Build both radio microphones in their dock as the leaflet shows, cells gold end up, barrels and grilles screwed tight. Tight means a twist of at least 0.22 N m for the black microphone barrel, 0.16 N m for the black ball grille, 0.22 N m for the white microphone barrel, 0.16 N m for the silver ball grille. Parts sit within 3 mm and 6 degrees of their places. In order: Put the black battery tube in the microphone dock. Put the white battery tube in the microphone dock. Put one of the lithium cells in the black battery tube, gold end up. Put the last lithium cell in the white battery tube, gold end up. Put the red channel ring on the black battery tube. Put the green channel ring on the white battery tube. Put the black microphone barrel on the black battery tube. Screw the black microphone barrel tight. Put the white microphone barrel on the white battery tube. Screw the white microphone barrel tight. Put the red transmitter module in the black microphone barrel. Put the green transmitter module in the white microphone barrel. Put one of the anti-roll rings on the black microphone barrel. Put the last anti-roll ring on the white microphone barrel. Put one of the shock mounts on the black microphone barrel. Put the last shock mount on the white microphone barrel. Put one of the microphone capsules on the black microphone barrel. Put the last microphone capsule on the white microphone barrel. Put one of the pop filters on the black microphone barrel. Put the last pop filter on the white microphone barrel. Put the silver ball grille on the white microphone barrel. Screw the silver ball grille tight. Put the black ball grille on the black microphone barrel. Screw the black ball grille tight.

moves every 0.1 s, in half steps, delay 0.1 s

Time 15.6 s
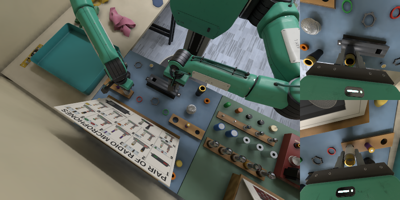C571 R461678323500600500416500554032e423590402 L525673326500600500416500554031e603597280

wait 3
L502500501
L502506501
L501512503
R500496500 L501516503
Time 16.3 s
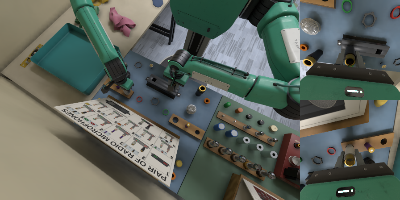C571 R461678323500600500416500554032e423590402 L525674326500600500416500554031e603599280

R502488501 L501512503
R502478501 L501508503500500500515
R503466503
R505458504
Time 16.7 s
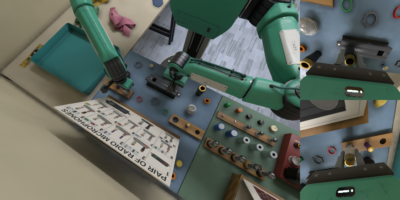C571 R461676323500600500416500554032e422588403 L525676326501600500416501554047e602600280

R518462508 L502498501
R536470513
R549478518e507482494
R556482521e512478488 L502496501
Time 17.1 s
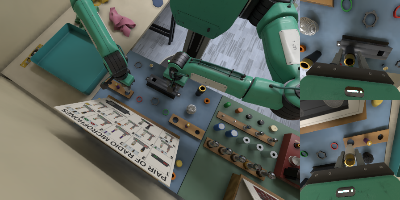C571 R466669325500600500416500554032e423584403 L525676326501600500416501554046e602600280

R559484525e509484489 L502484501
R561486526500500500500 L502466501
R561488526 L499446502
R561490526 L501432498e510460502
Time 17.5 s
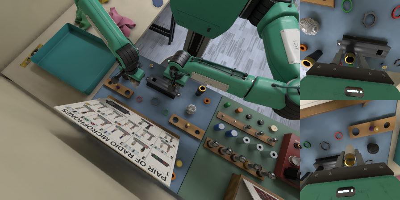C571 R478666330500600500416500554032e425580401 L525672326500600500416500554046e603596280

R562490524 L509440480
R562492524 L517458455
R562496524 L526478428
R556498521e516492477 L531490411500500500489
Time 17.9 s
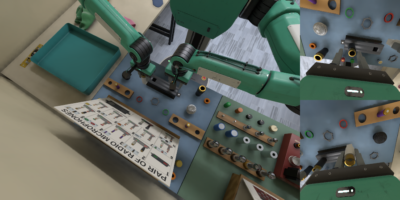C571 R491664336500600500416500554032e428579396 L527661320500600500416500554046e612591279

R543502516e516494478 L531496405
R526504511 L531498405
R514506508 L531502405
R507504505 L529506406e547508502
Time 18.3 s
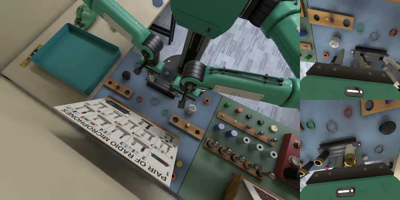C571 R499665339500600500416500554032e431578393 L534660299500600500416500554035e625593279

R503502503 L531512407e538510503
L528518412e532514502
L522528431e517516501
L515532454
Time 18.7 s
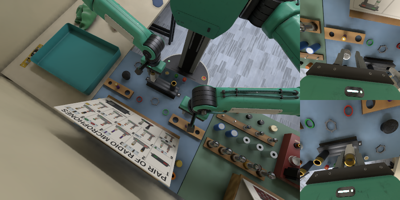C571 R500666339500600500416500554032e431578393 L540664279500600500416500554035e632596280

L508528475
R498500504 L504522491
L501514498
L500506500
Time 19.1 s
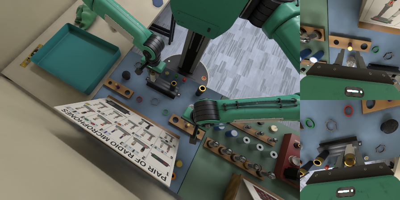C571 R499666339500600500416500554032e431578393 L541670274500600500416500554035e633598280

R501498503
hold
hold
R504502510 L500514504
R507508518 L501530503
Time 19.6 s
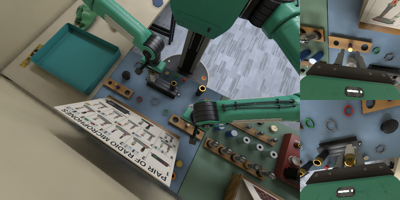C571 R500666340500600500416500554032e431578393 L541672274500600500416500554035e633599280

R508510516 L499530502
R506510511 L499518502
R503508508 L499510502
R500506504 L501506503500500500464
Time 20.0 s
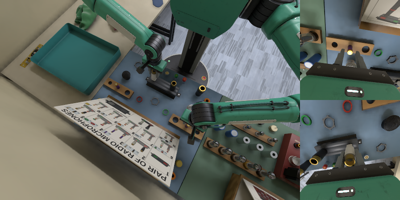C571 R501669342500600500416500554032e430579392 L541677274500600500416500554035e632602280

R499506502
R499508502
R501510503
R501512503
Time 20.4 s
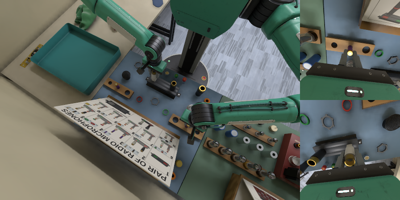C571 R501671342500600501416500554032e430581392 L541677274500600500416500554017e632602280

R501510503
R499506502
hold
hold
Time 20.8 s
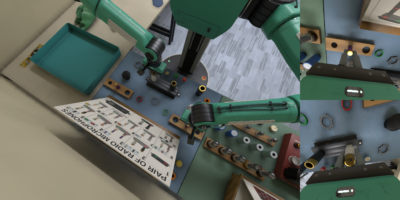C571 R501673342500600500416500554032e430582391 L541677274500600500416500554017e632602280

R501498503
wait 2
R501502503 L499488502
R501506503 L499474502
R501512503 L500462506
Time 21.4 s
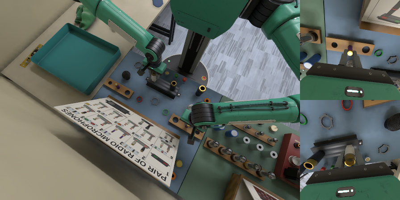C571 R501674342500600500416500554032e430582391 L541675274500600500416500554017e632601280

R501516503 L497454512e497476501
R501514503 L491452527
R501508503498500499515 L485456546
L480460557
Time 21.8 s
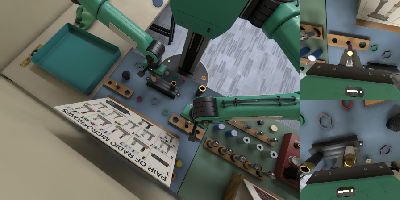C571 R501676342500600500416500554035e430584390 L539666279500600500416500554017e632596280

L478464562
L477466564
L477466564
L477468564e468478499
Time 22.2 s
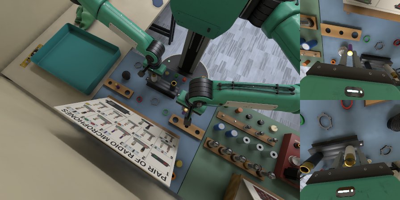C571 R501677342500600500416500554047e430584390 L535659292500600500416500554017e626593280

R499496502 L480468563
R501484503 L479468565
R501466503e501480507 L477470564
R501444503e503464512 L477470564
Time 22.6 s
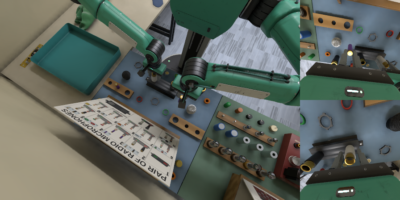C571 R501673342500600500416500554047e430582391 L530652305501600500416501554017e619588280

R497430501 L478470567
R477440497 L478472567
R453458493 L478476562
R426478490 L482486547
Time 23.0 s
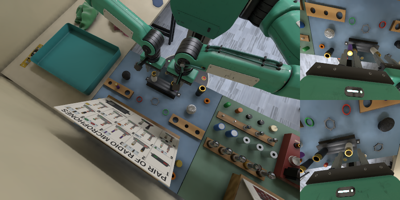C571 R496661341500600500416500554047e428576398 L525647319500600500416501554017e609584281

R409488485500500500489 L489494532
R400496484 L494500519
R400500484e477512545 L498502510501500503500
R400502484 L502502505
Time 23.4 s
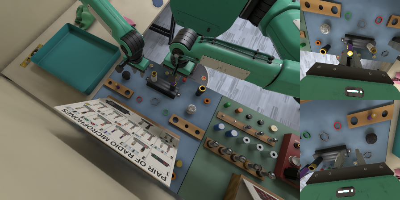C571 R475660337501600500416501554036e422578409 L523647324500600500416500554017e606584281

R403504483 L503500503
R403512483
R407520485
R427528489
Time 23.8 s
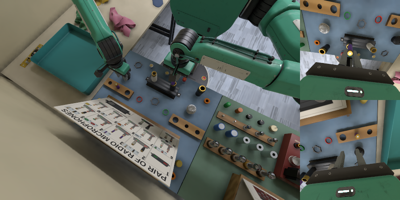C571 R454663333501600499416501554036e418583416 L523647324500600500416500554017e606584281

R451532492501500503500
R476528496e499514491
R492522499e501506492
R499514502 Le497494503
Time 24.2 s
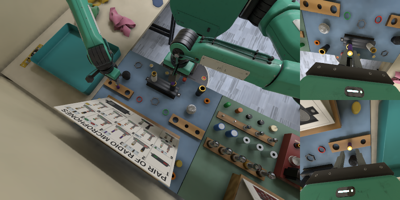C571 R447670332500600500416500554036e417586416 L523647324500600500416500554017e606584281

R500506500
hold
R502500501
hold
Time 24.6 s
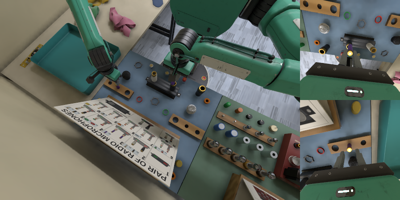C571 R447671332500600500416500554036e417586416 L523647324500600500416499554017e606583282

hold
R504512502 L508504508
R504526502 L512508514
R502528501 L512508512
R503520499 L510508508
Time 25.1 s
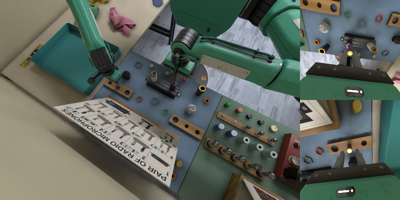C571 R447675332500600500416500554036e417589415 L525648326500600500416500554017e606583281

R502512501 L505508504
R502504501500500500464 L501506503
R502500501 L502506501
L502506501
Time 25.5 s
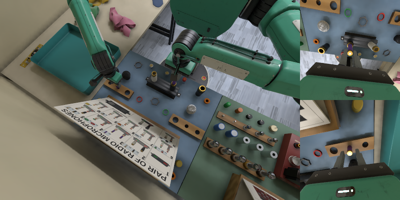C571 R447677332500600500416500554019e417590414 L525650326500600500416500554017e606584281

L502508501
L501508503
hold
hold
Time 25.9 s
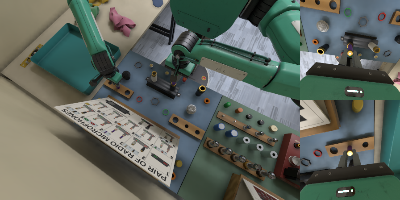C571 R447677332500600500416500554017e417590414 L525652326500600500416500554017e606585281

hold
L502502501
L502508501
L502516501
R502496501 L502522501
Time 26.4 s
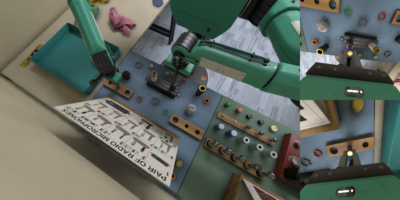C571 R447677332500600500416500554017e417590414 L525653326500600500416499554017e606586281

R502488501 L502532501
R504474502 L502538501
R506462502 L502534501
R512454503 L504522502
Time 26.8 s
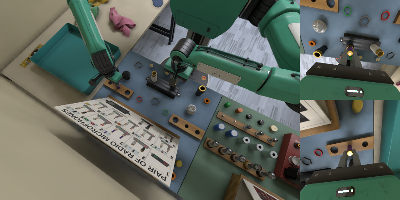C571 R447673332500600500416500554017e417588415 L525662326500600500416500554017e605591280

R530454506 L504512502
R547456507e508474492 L502508501500500500516
R558460507e509474489
R563464509e511476485
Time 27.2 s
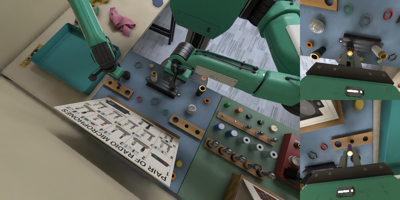C571 R454665333500600500416500554017e419582415 L525664326500600500416500554017e604592280

R567466511e511478483
R567466511e512478481
R568468509e513480479
R568468509e514482478 L502496501
